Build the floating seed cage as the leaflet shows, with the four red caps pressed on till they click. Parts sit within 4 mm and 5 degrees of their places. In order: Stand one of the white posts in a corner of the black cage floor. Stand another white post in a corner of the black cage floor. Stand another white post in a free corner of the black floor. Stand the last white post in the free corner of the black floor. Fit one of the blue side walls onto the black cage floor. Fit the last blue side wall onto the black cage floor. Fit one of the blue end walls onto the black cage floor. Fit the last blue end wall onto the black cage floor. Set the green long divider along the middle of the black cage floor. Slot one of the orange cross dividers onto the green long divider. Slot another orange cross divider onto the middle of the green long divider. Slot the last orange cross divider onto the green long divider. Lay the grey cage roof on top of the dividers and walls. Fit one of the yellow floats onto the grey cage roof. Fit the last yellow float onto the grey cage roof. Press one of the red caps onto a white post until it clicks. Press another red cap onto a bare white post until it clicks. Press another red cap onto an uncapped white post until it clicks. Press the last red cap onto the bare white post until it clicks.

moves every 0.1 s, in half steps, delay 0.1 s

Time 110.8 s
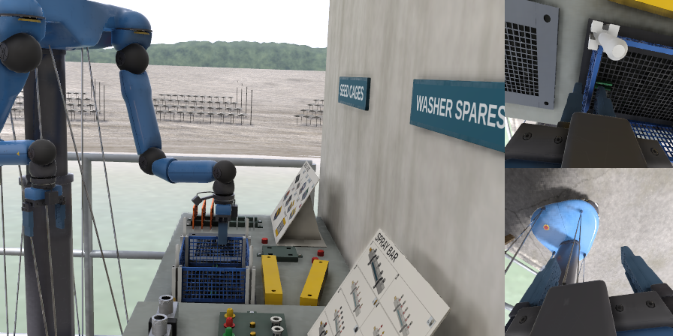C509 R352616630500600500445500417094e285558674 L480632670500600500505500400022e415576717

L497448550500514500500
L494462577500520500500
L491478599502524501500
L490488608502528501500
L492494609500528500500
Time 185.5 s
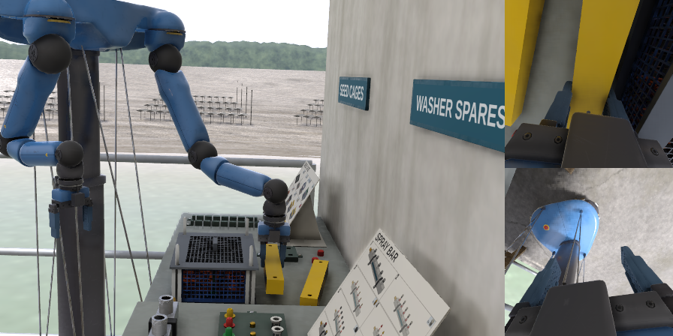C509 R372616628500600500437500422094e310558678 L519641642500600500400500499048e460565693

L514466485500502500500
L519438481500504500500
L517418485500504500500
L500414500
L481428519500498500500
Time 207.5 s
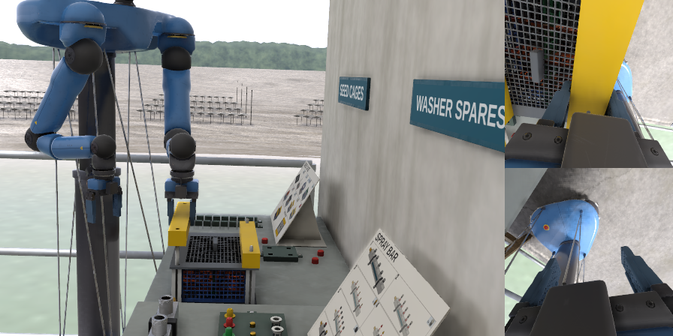C509 R385616669500600500445500417094e318558713 L451609634500600501400500495052e437558712

L499510502
hold
hold
hold
L500514500
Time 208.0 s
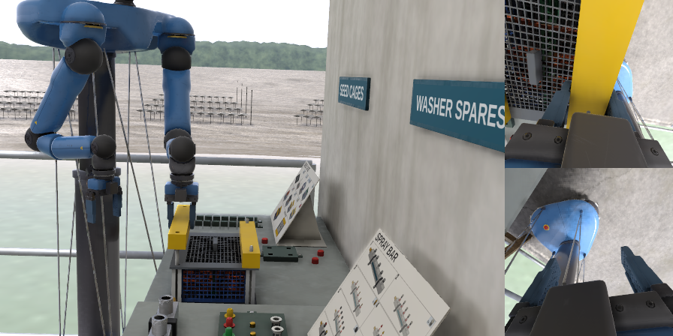C509 R385616669500600500445500417094e318558713 L451611634500600501400500495052e437558713

L500532500
L502546501
L502552501
L500538500
L500520500
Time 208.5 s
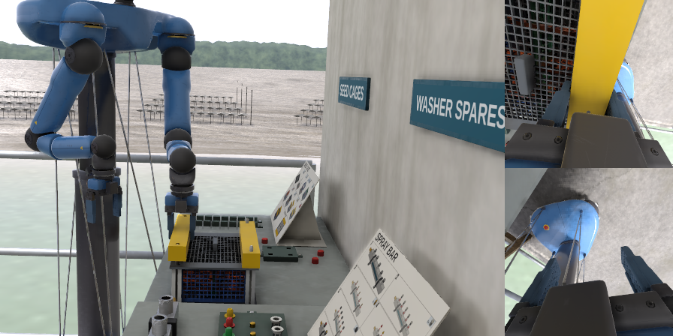C509 R385616669500600500445500417094e318558713 L451621635500600501400500495052e437558713

hold
L499500502
hold
hold
L500500500500502500516
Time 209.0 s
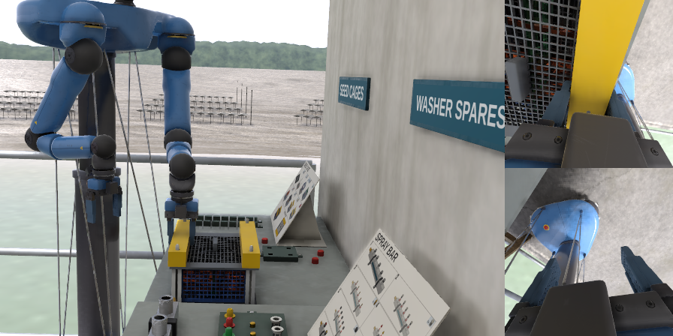C509 R385616669500600500445500417094e318558713 L451623635500600500400500495052e437558713

hold
hold
hold
hold
hold
L500484500
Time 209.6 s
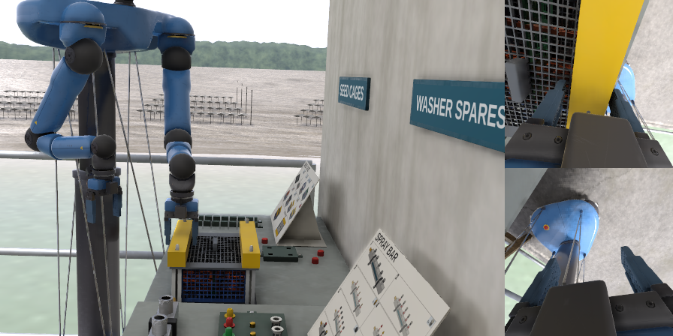C509 R385616669500600500445500417094e318558713 L451623635500600500400500496068e437558713

L500468500
L500454500
L503448507500498500500
L514450526498492499500
L525458549497486501500
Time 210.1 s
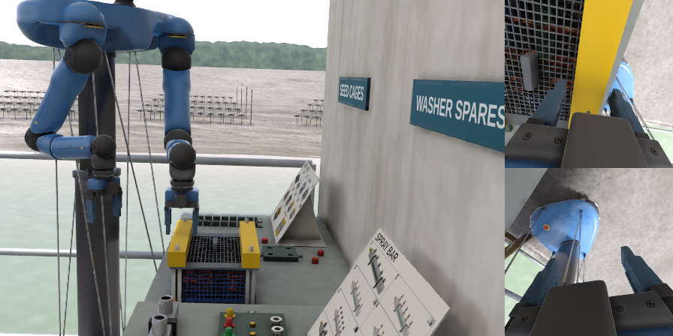C509 R385616669500600500445500417094e318558713 L451614635500600500400500495068e437559714

L539476572496482500500
L548492588494478498500
L551504594491474499500
L552510593492472497472
L551516592495472497500
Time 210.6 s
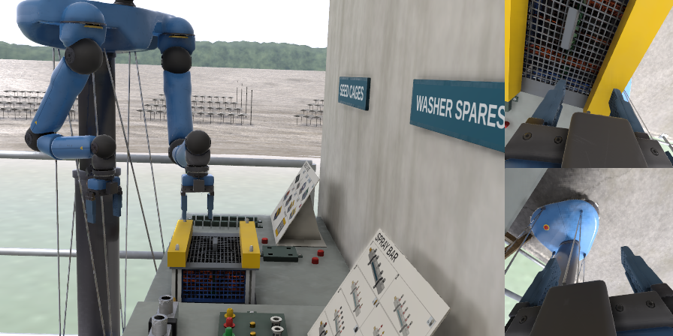C509 R385616669500600500445500417094e318558713 L462608654501600494403500477068e439570732

L550520589495470497500
L551524587495468497500
L550528589495468497500
L552528590495468497500
L553530588495468497500
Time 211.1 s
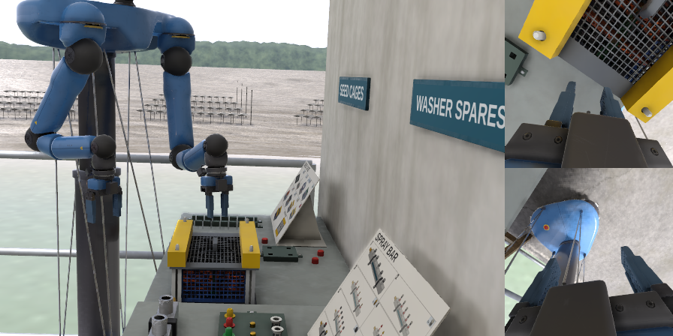C509 R385616669500600500445500417094e318558713 L476614679506599489413500450040e436577754

L551530587496468495500
L551530587497466493500
L551530587497466493500
L553528588498466496500
L552530590498466496500
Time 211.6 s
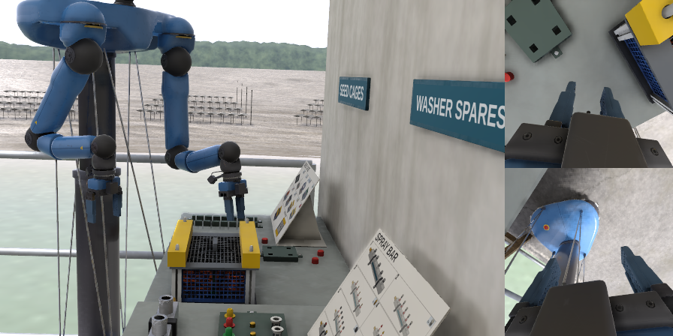C509 R385616669500600500445500417094e318558713 L491623704514598488434500425040e429579768

L553532588499466494500
L553530588499466494500
L552530590500466496500
L552530590500466496500
L551530587499468494500
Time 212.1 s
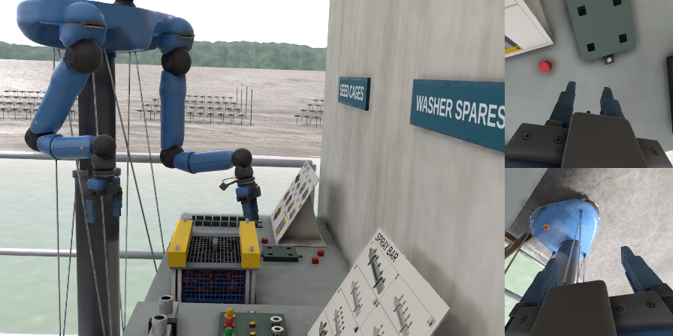C509 R385616669500600500445500417094e318558713 L506631729520597491461500408040e424579772

L544526576500472496500
L537520561500476496500
L525512539501484498500
L511506519501492498500
L506502506
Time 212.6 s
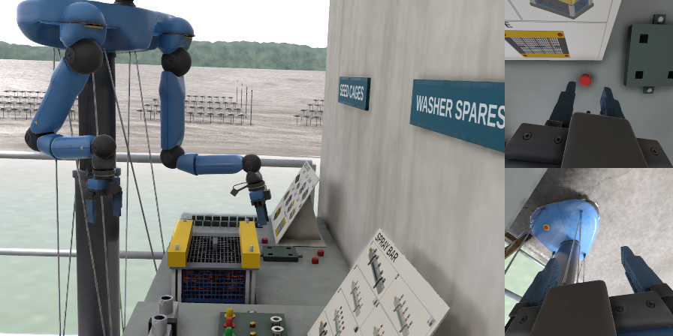C509 R385616669500600500445500417094e318558713 L516637747525597496485500401040e425579771

hold
hold
hold
L500512500
L500526500
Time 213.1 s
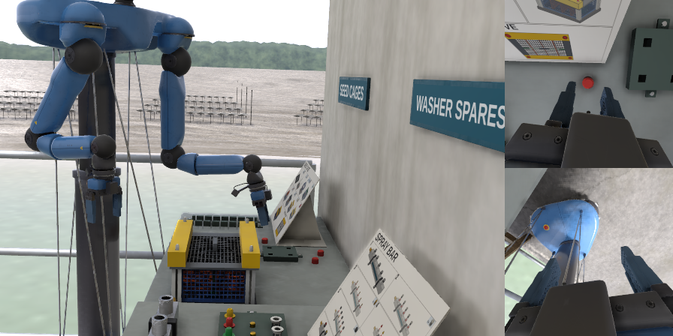C509 R385616669500600500445500417094e318558713 L517638748526597497486500401040e425579771

L500546500
L500562500
L498562499
L500548500
L500530500
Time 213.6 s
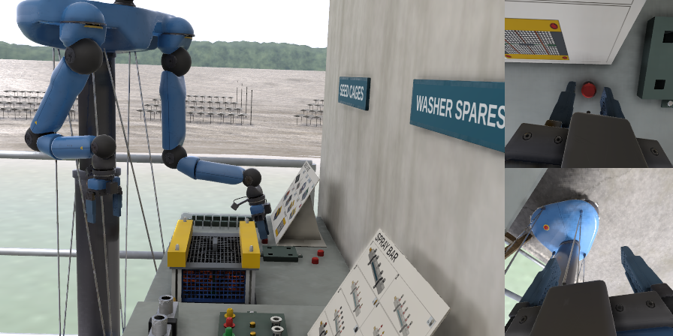C509 R385616669500600500445500417094e318558713 L517652748525597497486500401040e426579771

L500514500
L500506500
hold
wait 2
L500498500500500500460
hold
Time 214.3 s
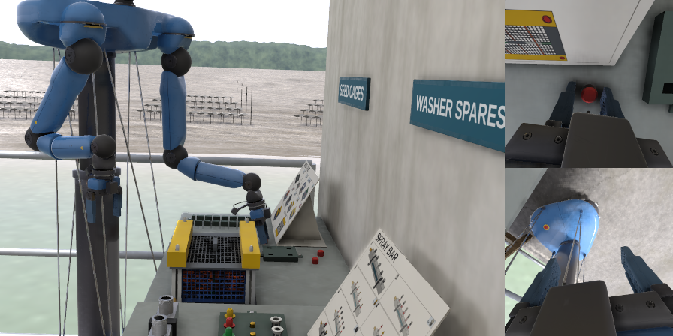C509 R385616669500600500445500417094e318558713 L517655748526597497486500401040e427579770

hold
hold
hold
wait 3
L500494500
L500482500
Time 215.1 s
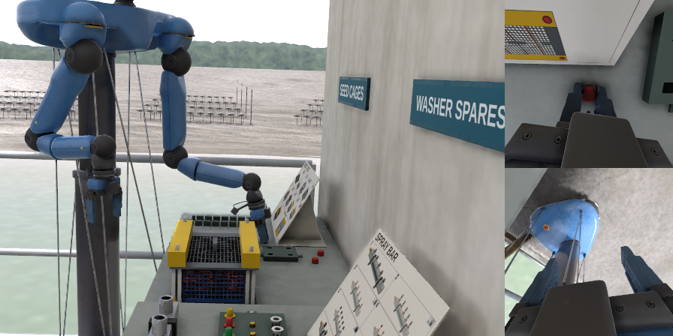C509 R385616669500600500445500417094e318558713 L517655748526597497486500401023e427579770

L500464500
L498446499
L498444499
L500458500
L500476500
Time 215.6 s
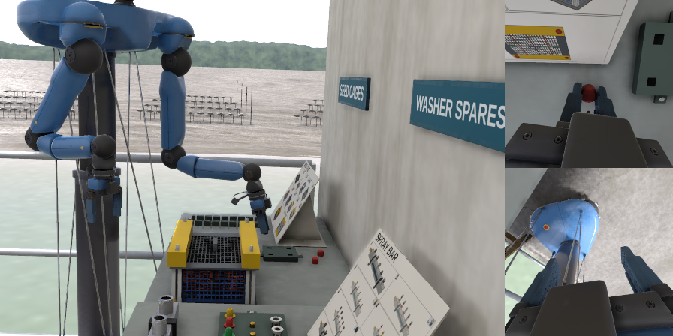C509 R385616669500600500445500417094e318558713 L517645748526597497486500401023e425579771

hold
hold
hold
hold
L490494489
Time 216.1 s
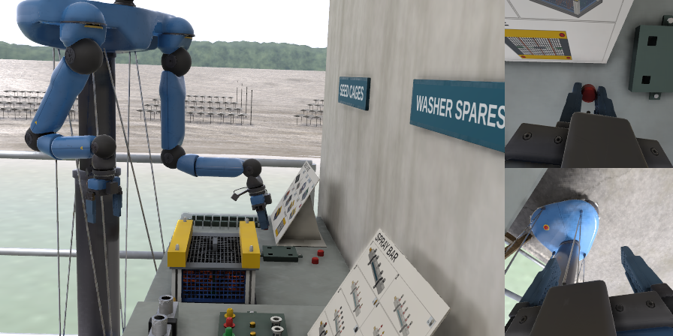C509 R385616669500600500445500417094e318558713 L517642748526597497486500401023e425579771

L480486473
L462476452
L446466432
L437462424
L437460424
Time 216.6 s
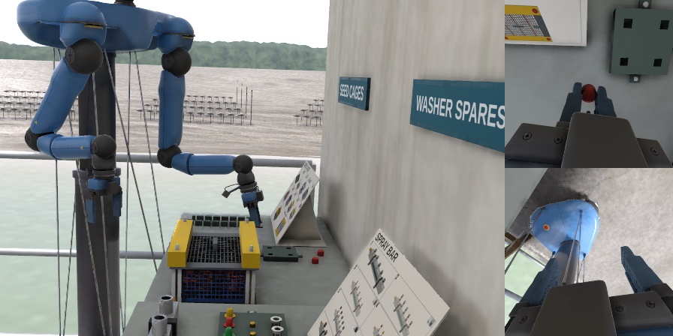C509 R385616669500600500445500417094e318558713 L507635736526596497486501401023e421579773

L435462423
L436462421
L436460421
L436460421
L436460421
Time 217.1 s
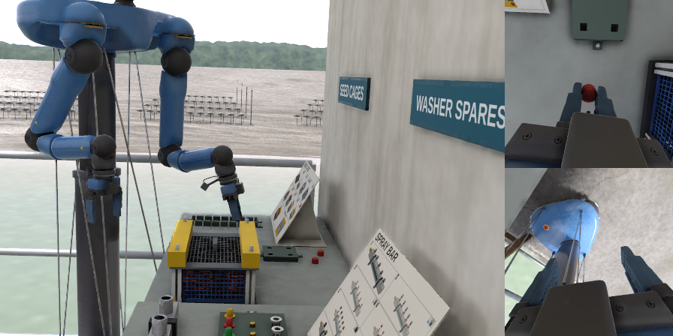C509 R385616669500600500445500417094e318558713 L489624715526596497486501401023e421579777

L436460419
L436460419
L435460420
L436462421
L435464420
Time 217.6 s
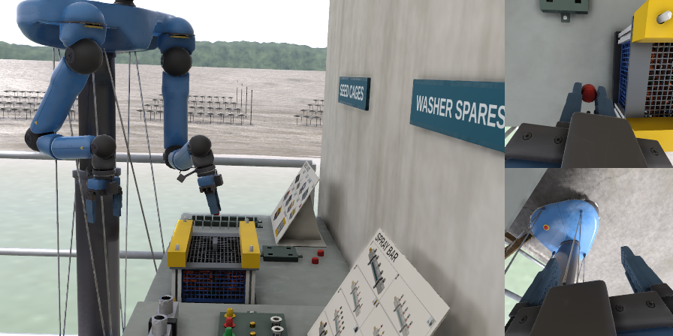C509 R385616669500600500445500417094e318558713 L471614693526596497486501401023e428579768

L433470419
L432478421
L438490430
L448500443
L466504464
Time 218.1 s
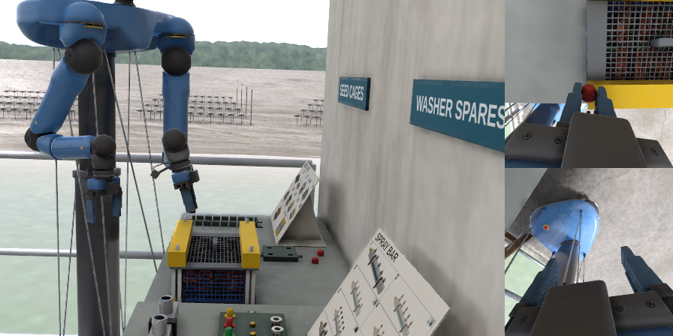C509 R385616669500600500445500417094e318558713 L453608673526596497486501401023e430577751

L483502482
L494500494
L500500500500500500500
hold
hold
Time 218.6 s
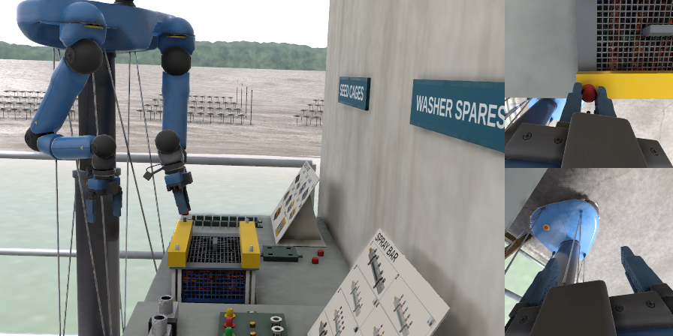C509 R385616669500600500445500417094e318558713 L450608669526597497486500401023e429576747

hold
L500504500
L500510500
L500512500
L500510500
L500510500
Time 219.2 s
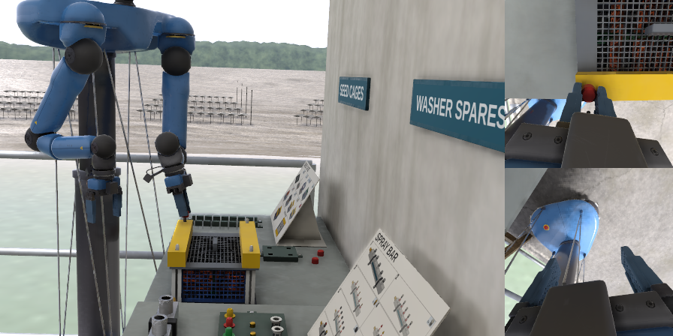C509 R385616669500600500445500417094e318558713 L450611669526597497486500401023e429576747

L500512500
L500508500
hold
hold
L500504500
L500510500
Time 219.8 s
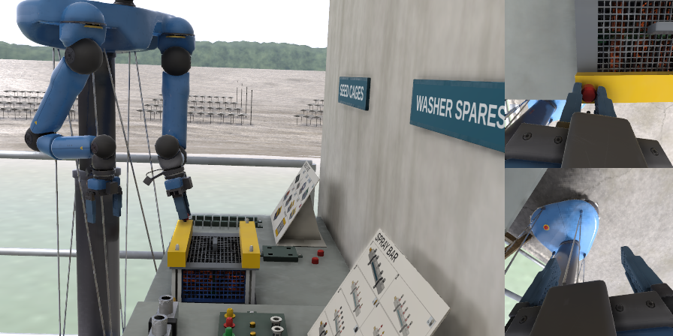C509 R385616669500600500445500417094e318558713 L450613669526597497486501401023e429576748

L500514500
L502518501
L502522501
L501526503
L502526501
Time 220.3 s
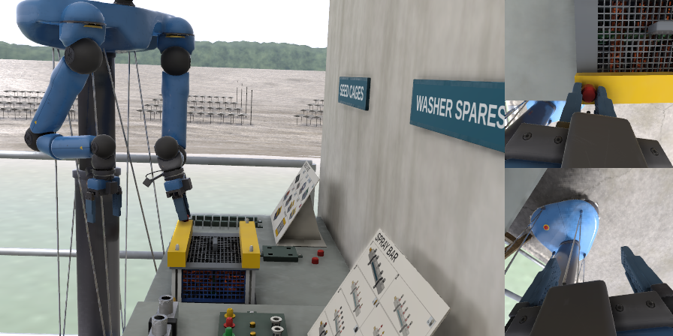C509 R385616669500600500445500417094e318558713 L449614669527596496486500401023e429576748

L502522501
L502510501
L502498501
L502494501
hold
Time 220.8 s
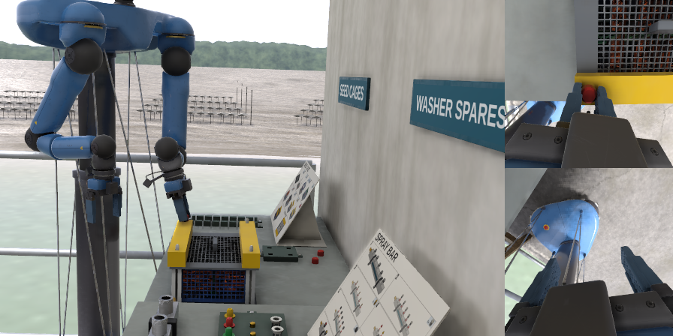C509 R385616669500600500445500417094e318558713 L450614669526596496486500401023e429577748

hold
hold
hold
L500498500500500500517
hold
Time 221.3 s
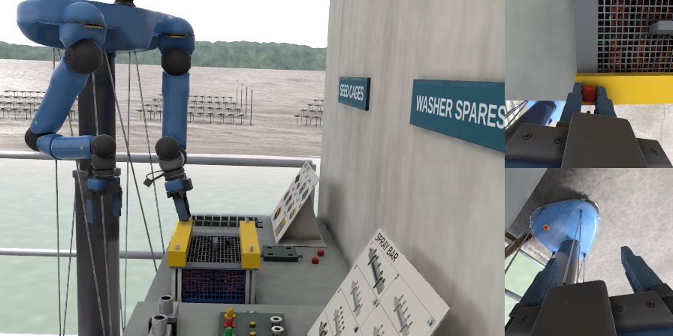C509 R385616669500600500445500417094e318558713 L450614669526597496486500401023e429577748

hold
hold
hold
hold
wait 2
L500486500
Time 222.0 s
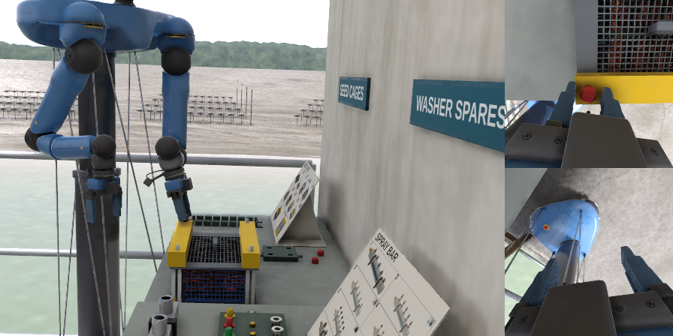C509 R385616669500600500445500417094e318558713 L450613669526597496486500401040e429577748

L502470501
L511458505
L527454513
L555464526
L579478536
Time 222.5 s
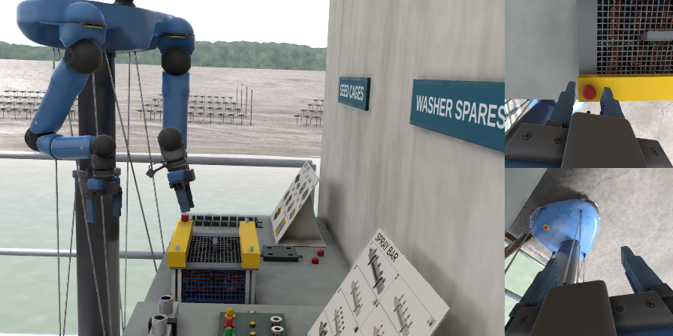C509 R385616669500600500445500417094e318558713 L453605670526597496486500401040e430576747

L593490540
L596498543
L596504543
L595508541
L593510540
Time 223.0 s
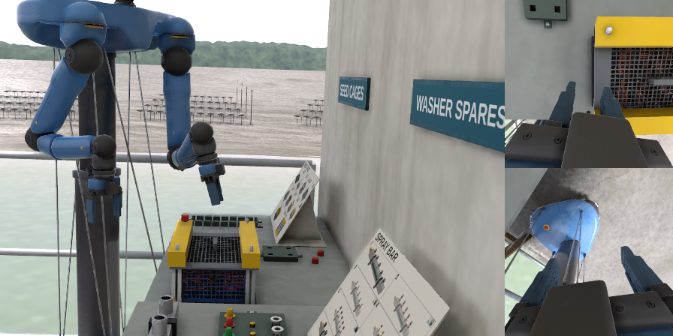C509 R385616669500600500445500417094e318558713 L477603681525597496486500401040e435577751

L595512541
L595512541
L595514541
L596514540
L596514540
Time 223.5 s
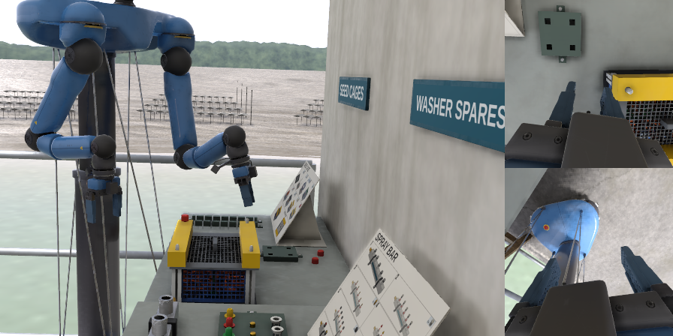C509 R385616669500600500445500417094e318558713 L504606692525597496486500401040e442576753

L594514539
L595516537
L595516537
L595516537
L595518537
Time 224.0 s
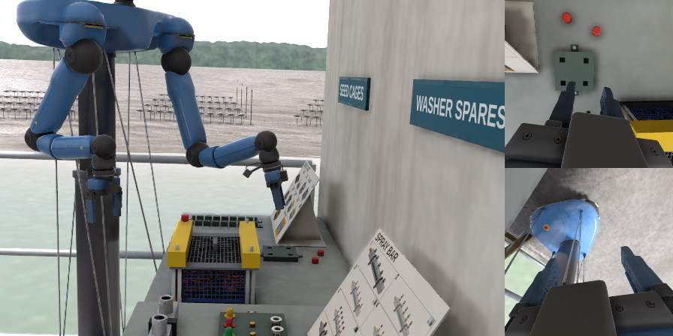C509 R385616669500600500445500417094e318558713 L530610703526597496486500401040e453573751

L595518537500500500500
L595516537
L592514538
L579512532
L563510524
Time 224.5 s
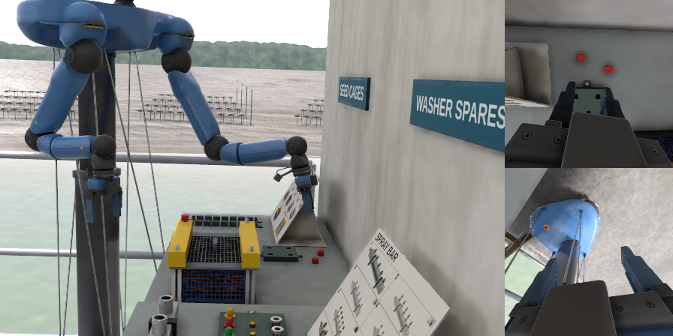C509 R385616669500600500445500417094e318558713 L557615713525597496486500401040e470566750

L539506513
L519502507
hold
hold
hold
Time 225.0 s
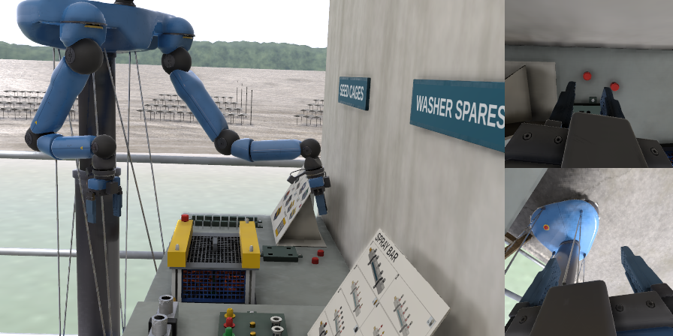C509 R385616669500600500445500417094e318558713 L567617717525597496486500401040e478561750

L501500498
hold
L500500500
hold
R500508500e500510500 L500508500e500508500
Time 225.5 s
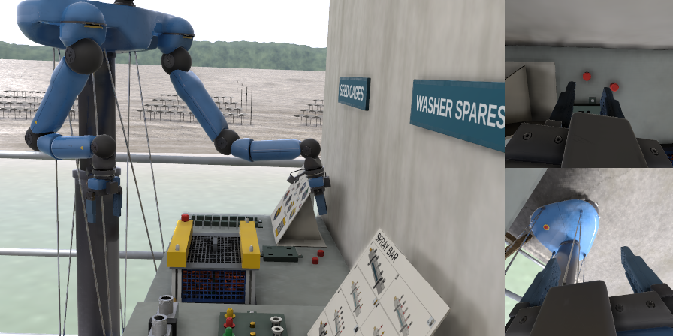C509 R385616669500600500445500417094e318558713 L567617717525597496486500401040e478561749

R500524500e500524500 L500524500e500524500
R500538500e500536500 L500538500e500536500
R500548500e500540500 L500548500e500540500
R500550500e500540500 L500550500e500540500
R500542500e500540500 L500542500e500540500
